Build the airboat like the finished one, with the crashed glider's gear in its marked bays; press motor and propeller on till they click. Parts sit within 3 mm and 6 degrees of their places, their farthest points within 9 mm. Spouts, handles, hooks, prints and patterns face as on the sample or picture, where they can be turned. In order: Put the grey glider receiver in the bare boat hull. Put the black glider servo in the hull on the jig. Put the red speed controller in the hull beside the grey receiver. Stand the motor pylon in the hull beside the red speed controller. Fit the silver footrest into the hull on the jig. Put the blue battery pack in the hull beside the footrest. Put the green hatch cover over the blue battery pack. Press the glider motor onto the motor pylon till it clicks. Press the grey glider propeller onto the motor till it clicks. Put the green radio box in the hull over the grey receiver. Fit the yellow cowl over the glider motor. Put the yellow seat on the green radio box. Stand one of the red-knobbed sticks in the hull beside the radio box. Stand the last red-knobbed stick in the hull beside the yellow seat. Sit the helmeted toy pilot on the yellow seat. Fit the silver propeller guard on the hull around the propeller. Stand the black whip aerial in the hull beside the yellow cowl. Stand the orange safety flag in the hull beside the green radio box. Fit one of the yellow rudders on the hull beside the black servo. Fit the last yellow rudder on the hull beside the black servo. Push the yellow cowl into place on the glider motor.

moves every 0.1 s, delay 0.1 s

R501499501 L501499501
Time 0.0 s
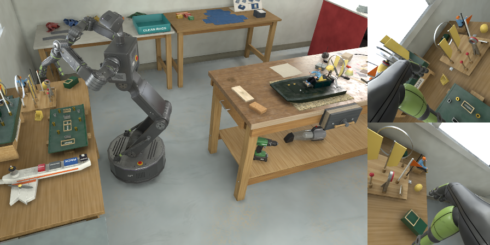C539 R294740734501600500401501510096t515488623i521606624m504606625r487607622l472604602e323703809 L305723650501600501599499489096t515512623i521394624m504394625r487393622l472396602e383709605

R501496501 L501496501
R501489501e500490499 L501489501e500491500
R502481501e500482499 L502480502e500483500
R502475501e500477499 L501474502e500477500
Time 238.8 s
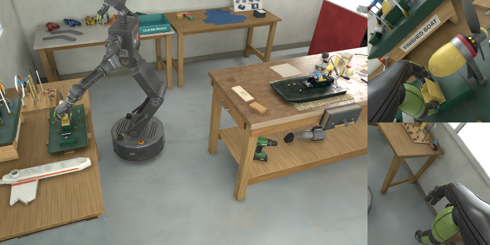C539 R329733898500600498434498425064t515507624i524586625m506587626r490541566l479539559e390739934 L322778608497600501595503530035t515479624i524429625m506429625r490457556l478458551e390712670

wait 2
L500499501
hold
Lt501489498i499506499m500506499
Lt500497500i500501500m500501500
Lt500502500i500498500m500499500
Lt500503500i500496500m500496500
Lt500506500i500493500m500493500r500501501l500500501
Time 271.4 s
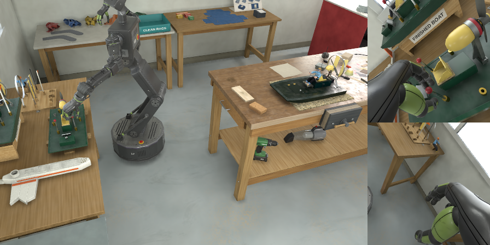C539 R329733897500600498434498425064t515507624i524586625m506587626r490541566l479539559e390739934 L337770602498600502595501532025t515473624i524433625m506433625r490459564l479461559e397716671

L498496501
L498491501
L498488501r500500501
L499487501
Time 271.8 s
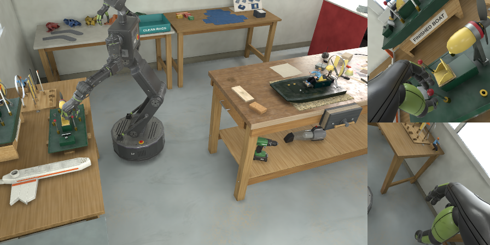C539 R329733897500600498434498425064t515507624i524586625m506587626r490541566l479539559e390739934 L337768602498600502595501532025t515473624i524433625m506433625r490459565l479461559e397715671

L499486500t500490500i500510500m500505500
L499486500
L499490501t500496500i500505500m500505500
L499495501t500497500i500503500m500505500
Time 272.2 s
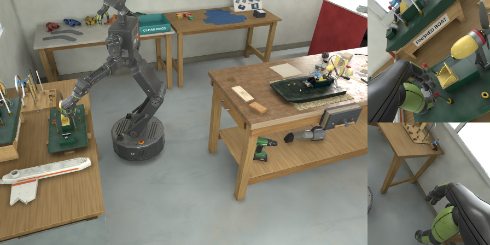C539 R329733897500600498434498425064t515507624i524586625m506587626r490541566l479539559e390739934 L336763602498600502595501532010t515465624i524442625m506438625r490459566l479461559e396714671

Lt500501500i500499500m500503500
Lt501492498i499505499m500503498r500500499l500499499
L499500501t500499500i500501500m500502500r500501500l500499500
Lt501490497i499505498m500505498r500500499l500500499
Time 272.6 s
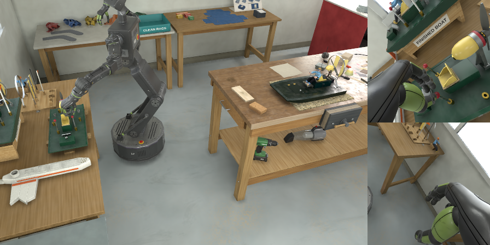C539 R329733897500600498434498425064t515507624i524586625m506587626r490541566l479539559e390739934 L336763602498600502595501532004t516462623i523444625m506442624r490459566l479461559e396713671

Lt502481492i498509496m499510496r500500497l500500498
Lt500498499i500502499m500501499r499500500l500500501
Lt500501500i500501500m500499500r500500497l500500498
Lt500505502i501499501m501496502r500500497l500500498
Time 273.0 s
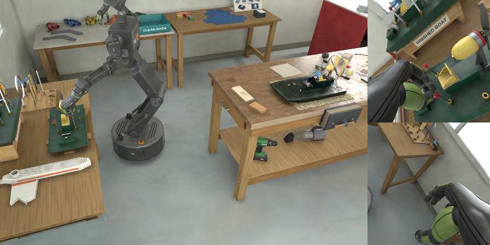C539 R329733897500600498434498425064t515507624i524586625m506587626r490541566l479539559e390739934 L336763602498600502595501531000t516456622i523446624m506446623r490460564l479461558e396714671

Lt500500501i500501500m500499500
L500500502t501492497i499504498m500504498r500499498l500499498
L500502503t500505502i500497501m500499501r500500505l500500504
L500504502r500500505
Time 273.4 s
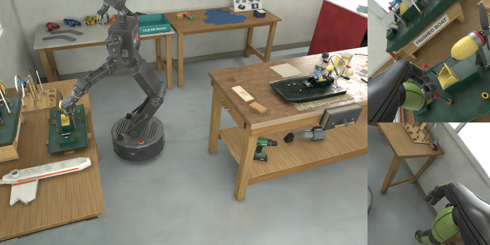C539 R329733897500600498434498425064t515507624i524586625m506587626r490541566l479539559e390739934 L336764602498600502595501531000t515456622i523447624m506446623r490459561l478460555e396714671

L501504501l501501503
L502504500
L502505499
L501505499t500503500
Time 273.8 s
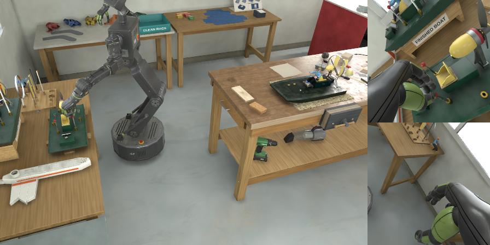C539 R329733898500600498434498425064t515507624i524586625m506587626r490541566l479539559e390739934 L337765602498600502595502532003t515461624i523443625m506443625r490460566l479461559e397714671

L500505500
L500506501t499504501
L500506501t499505502
L499503500
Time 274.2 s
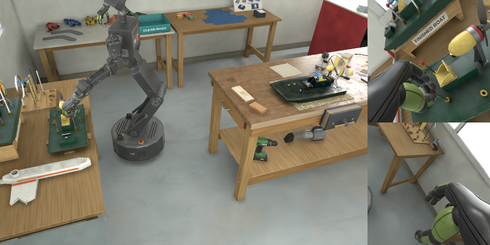C539 R329733898500600498434498425064t515507624i524586625m506587626r490541566l479539559e390739934 L337767602498600502595501532007t515465624i523443625m506443625r490460566l479461559e397715671

Lt501493498i500502499m500502499r500500499
Lt502488496i499504499m500503499r500500497l500500498
Lt502491497i500503499m500501499
L499496501m500502500r500500497l500500497
